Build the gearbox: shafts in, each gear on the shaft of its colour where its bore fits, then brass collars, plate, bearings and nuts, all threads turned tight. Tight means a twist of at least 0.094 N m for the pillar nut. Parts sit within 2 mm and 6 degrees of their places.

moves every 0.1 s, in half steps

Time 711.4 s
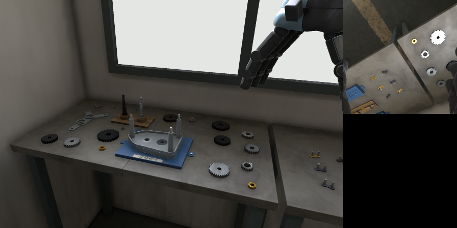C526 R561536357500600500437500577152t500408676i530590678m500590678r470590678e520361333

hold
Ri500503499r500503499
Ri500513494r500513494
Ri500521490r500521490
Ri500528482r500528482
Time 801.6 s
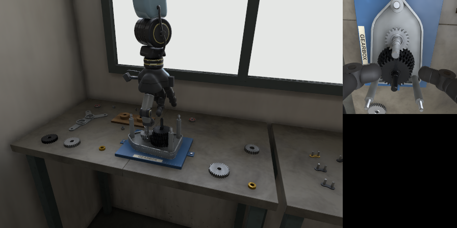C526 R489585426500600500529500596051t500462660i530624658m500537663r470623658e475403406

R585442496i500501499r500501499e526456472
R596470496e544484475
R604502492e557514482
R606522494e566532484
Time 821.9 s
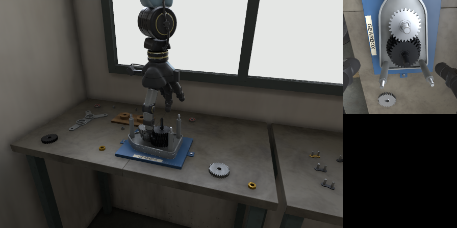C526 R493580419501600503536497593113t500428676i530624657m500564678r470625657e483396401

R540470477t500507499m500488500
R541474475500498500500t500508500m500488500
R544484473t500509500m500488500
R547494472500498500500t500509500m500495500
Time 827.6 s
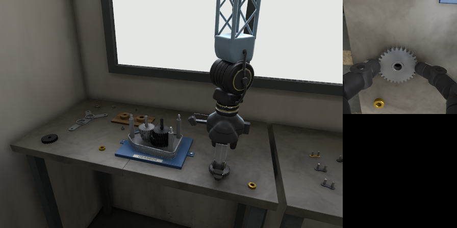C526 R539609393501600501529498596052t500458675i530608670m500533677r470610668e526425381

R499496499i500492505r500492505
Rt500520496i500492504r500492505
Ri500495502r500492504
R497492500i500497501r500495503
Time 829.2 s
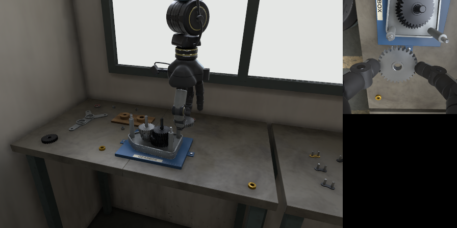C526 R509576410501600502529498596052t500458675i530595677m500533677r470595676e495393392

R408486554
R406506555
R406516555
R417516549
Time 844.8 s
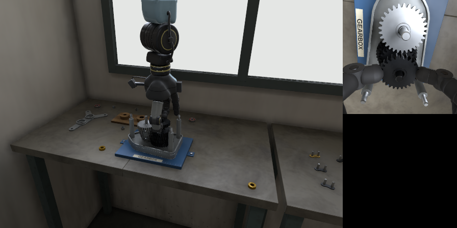C526 R493590423502600507521493597043t500465657i530596676m500532661r470595676e488407402

R499522499i500499500m500484494
R499520499
R500512500
R500504500
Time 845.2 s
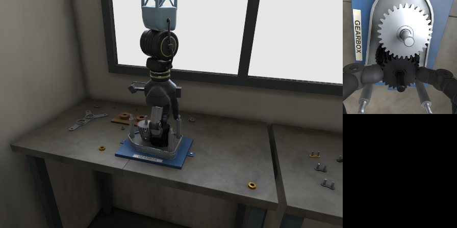C526 R493595423502600507521493597043t500465657i530595676m500532661r470595676e489411403

hold
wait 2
R500500500t500506498i500499500m500488495
Rt500502500i500499500m500496499
R500498500t500499500i500501500m500500501
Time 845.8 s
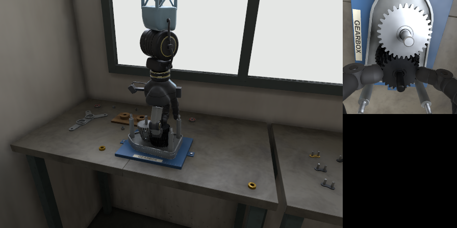C526 R493595422502600507521493597044t500465657i530594676m500532661r470595676e489411403

Ri500501500m500501500
Rt500499500
Rm500501499
Rt500497502m500503500
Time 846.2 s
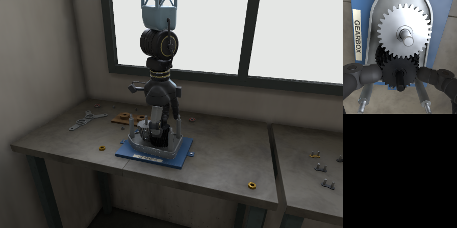C526 R493595423502600507521493597048t500463658i530596676m500534661r470595676e489410403

Rt500495505i500509495m500506504r500510495
Rt500495506i500517491m500504504r500517491
Rt500495505i500519489m500502503r500517490
R500500497t500500501i500522484m500496497r500522485
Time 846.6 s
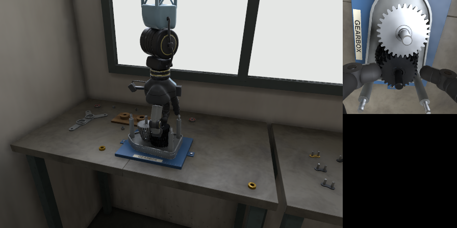C526 R493594423502600506521493597054t500462661i530612667m500539665r470611667e489410403

R500480497t500501498m500493495
R494454497t500501498m500490496
R473432500503502500500t500501499m500499500
R445430498t500504497i500499501m500497498r500500499
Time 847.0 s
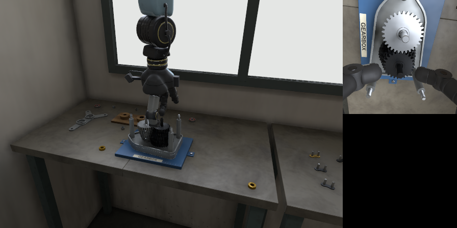C526 R490584422502600508522492597046t500463660i530624657m500532661r470623659e487402401

R416450499501504499500t500500499i500501500m500498499r500502498
R398474499t500503499m500494499r500502498e437472513
R388494498501504499500t500503500e440492518
R387502497e440502521
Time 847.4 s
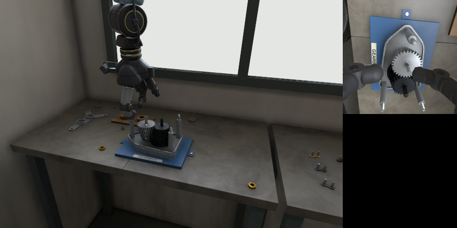C526 R469579422503600509525491597038t500466658i530624658m500527660r470621660e475395403

R384514497501502501500e437516527
R395530499503502500500t500505500e445532531
R408554500503504500500t500503499i500501499m500497499
R423572498t500506498i500498502m500491497r500499500
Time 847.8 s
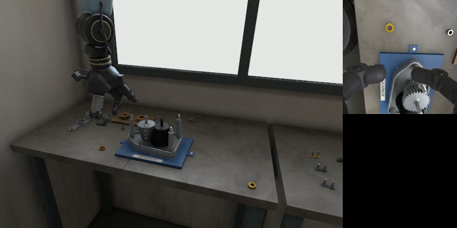C526 R449587422503599510527489596032t500469658i530623659m500525660r470621660e463401409

R439588498503502500500t500502500i500501499m500500501r500503497
R456592501503504500500t500502500m500499500
R472580498t500501501i500503497m500505502r500505496
R483558498503502500500r500505496
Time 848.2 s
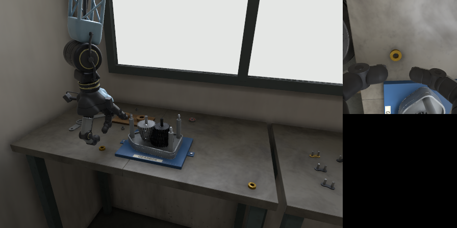C526 R441604422504599511529489595029t500472658i530622659m500524660r470621661e460420416

R490530499i500503497r500505496
R497510500m500501500
Ri500504496
hold
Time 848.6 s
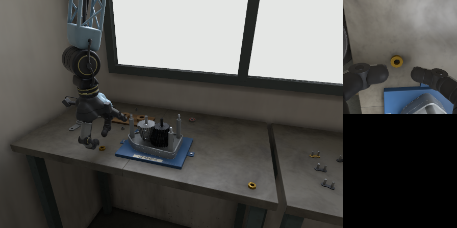C526 R440607422504599512529488595030t500472658i530622659m500525660r470624657e460424417

hold
R503518500
R504534498
R504542498
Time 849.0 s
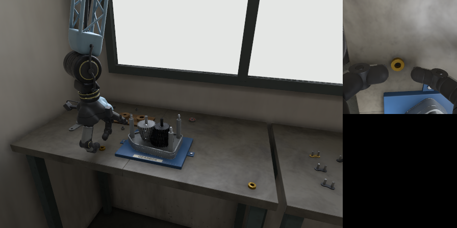C526 R440610422504599512529488595030t500472658i530622659m500525660r470625657e461428417

R503534500
R500520500
R500508500
R500500500
Rt500502500i500503497m500498500
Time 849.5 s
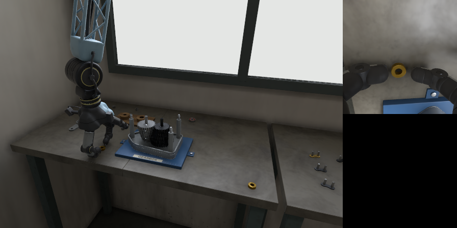C526 R441615422504599512529488595030t500472658i530622659m500525660r470625657e462433418

Rt500505500m500495500
hold
Rt500504500i500503497m500495500
Rt500503500m500495500
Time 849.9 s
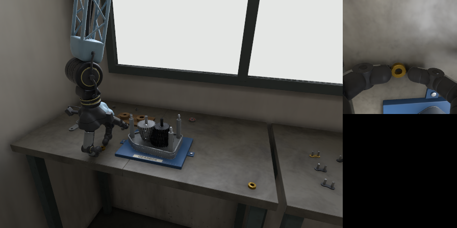C526 R441615422504599512529488595020t500477658i530621660m500520660r470625657e462433418

Rt500503500m500495500
Rt500503500m500495500
Rt500504500m500495500
Rt500499499m500499499
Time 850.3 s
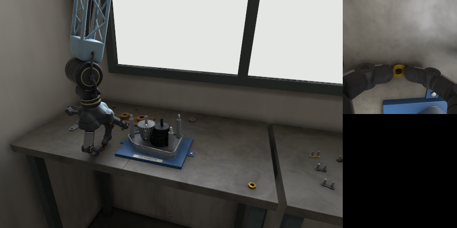C526 R441615422504599512529488595014t500479659i530621661m500516661r470625657e462433418

Rt500501499i500503498m500497498r500498502
Rt500502498i500499501m500495497r500494505
Rt500503498i500496503r500493506
Ri500493505m500495498r500492506
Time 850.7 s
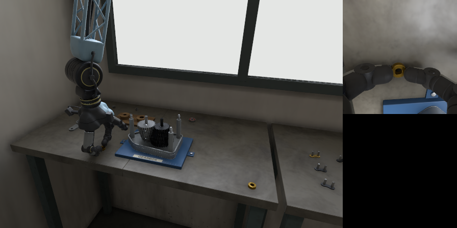C526 R441615422504599512529488595014t500479658i530619662m500516660r470619662e462433418

Rt500504499i500492506m500494498r500492506
Ri500492506r500492506
Ri500492505r500492505
R501494499i500492505r500492505
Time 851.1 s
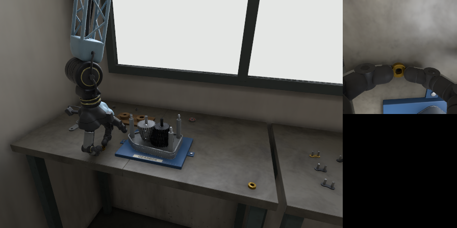C526 R441614422504599512529488595013t500479658i530609669m500516660r470610669e462432418

R503480500i500492505r500492505
R510466501t500504498i500492505m500493497r500492505
R517454502i500493504r500492505
R529440504499500501500e513438485
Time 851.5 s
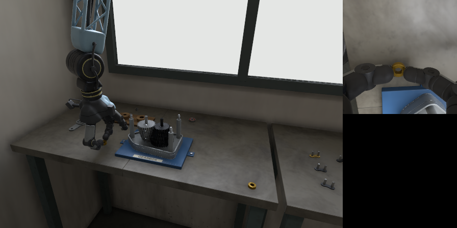C526 R443607422504599512529488595013t500479658i530600674m500515660r470601674e463426417

R541422505496500502500e515416478
R554406506e510400471
R560400506496500502500i500498501
R563402509496500502500
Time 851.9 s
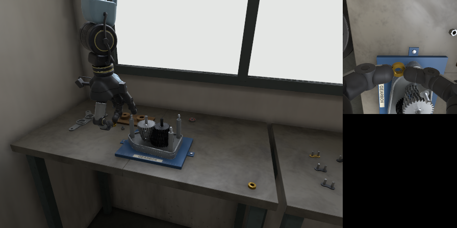C526 R452591423503599510529490595013t500479658i530599675m500515660r470599675e466407411

R568408511
R580428511494500500500
R597460513
R597488513496500502500
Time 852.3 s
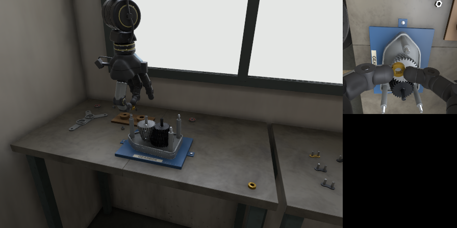C526 R468576425502600508529492596013t500479658i530598676m500515660r470599675e466393404

R581500509
R551500506
R520500502499500499500
R504500501
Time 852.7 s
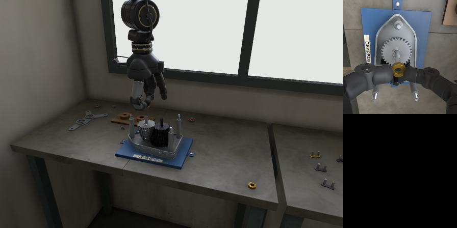C526 R480576427501600506529494596013t500479658i530598676m500515660r470599675e472393403

hold
hold
R501516499
R500532500
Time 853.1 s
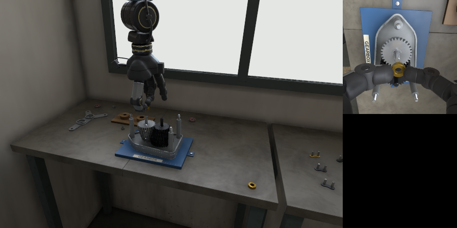C526 R480578427502600506529494596013t500479658i530598676m500515660r470599675e471394404

R499536499
R500528500
R501522499
R501518499
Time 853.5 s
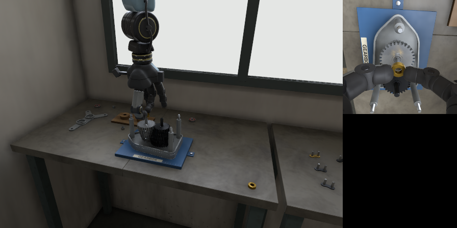C526 R480584427502600506529494596013t500479658i530598676m500515660r470598675e473400406

R500510500
hold
hold
R500514500499500501500
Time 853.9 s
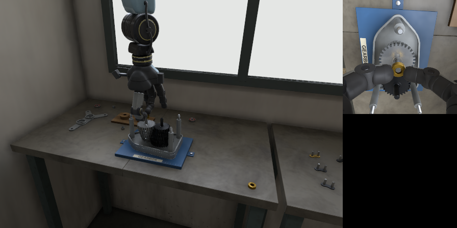C526 R480585427502600506529494596013t500479658i530598676m500515660r470598675e474401406

R500526500
R500530500497500500500
R501522501
R500512500
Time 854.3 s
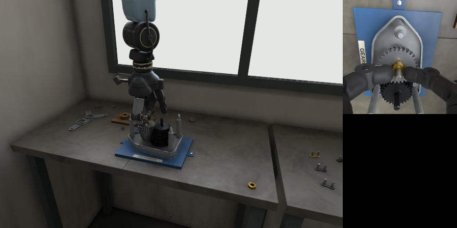C526 R480590427502600504529496596013t500479658i530598676m500515660r470598675e473406408

R501506499
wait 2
Rt500503499m500495498
R500500500t500501499m500498499
Rt500499500m500501500
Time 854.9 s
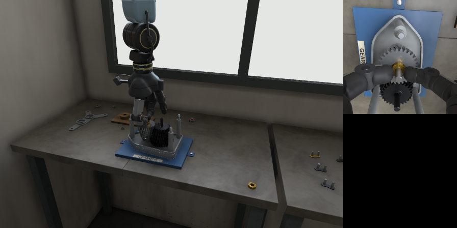C526 R480591427502600504529495596013t500479658i530598676m500515660r470598675e474407408

hold
Rt500499500m500502500
Rt500498500m500502500
Rt500496500i500508496m500505500r500507496
Rt500494500i500516491m500508500r500514491
Rt500496500i500516490r500515490
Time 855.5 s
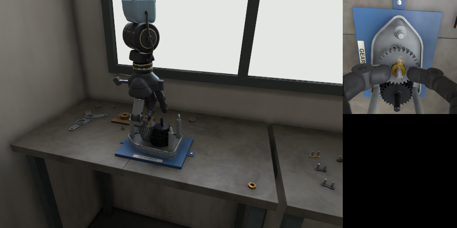C526 R480591427502600504529495596023t500475658i530608670m500521660r470607670e474407408

Rt500498500i500512492m500504500r500515490
Ri500506495r500514489
Ri500507495r500511492
R501496499m500501500
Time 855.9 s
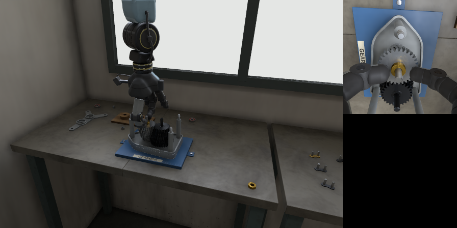C526 R480591427502600504529495596027t500473658i530614666m500524660r470621660e474407408

R510476492t500499500m500502500r500505496
R523456483i500505496
R548444468i500505496
R570444456503500500500i500505496
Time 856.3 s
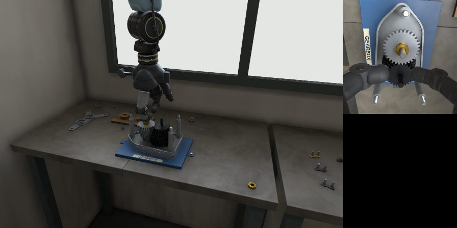C526 R486582423502600505529495596029t500473658i530619662m500526660r470623658e477400404

R585458445i500505495
R591478439503500500500i500505496r500502498
R589504441i500504496
R589524441i500503497
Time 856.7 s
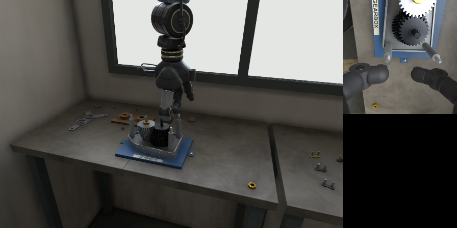C526 R505579411502600507528493596030t500473658i530621660m500526660r470623659e496394393

R591538442503502500500i500505496
R588542442
R587544444503500500500
R585546445503500500500i500503497
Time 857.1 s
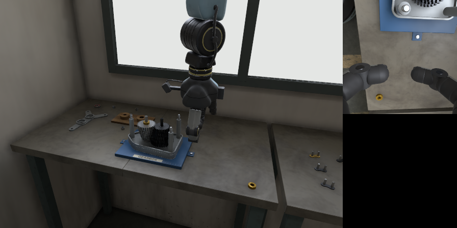C526 R523588400502600508529492595030t500473658i530624658m500526660r470623659e516402382

R585548445
R587546444504500498500
R585546442i500503497
R584546444
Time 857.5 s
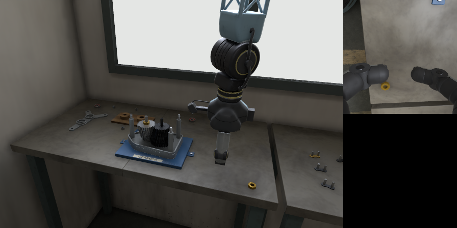C526 R540597388503599510529490595030t500473658i530622659m500526660r470623659e533412368

R585546445504500498500
R581544447
R569536454
R550524470
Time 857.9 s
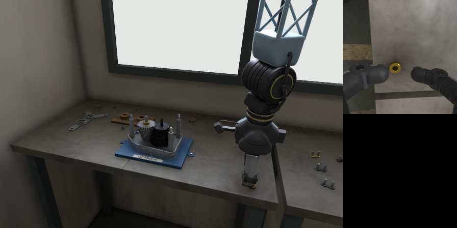C526 R556606378503599511528488595030t500473658i530622659m500526660r470623659e544422354

R523512486
hold
R500500497
hold
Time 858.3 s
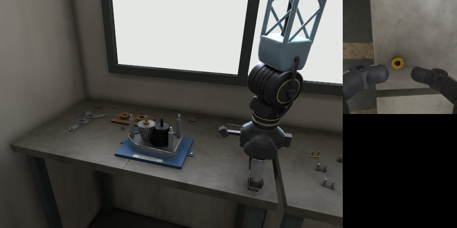C526 R558607377503599512529488595030t500473658i530622659m500526660r470623659e546424352

hold
R504518501
R510534501
R507542501
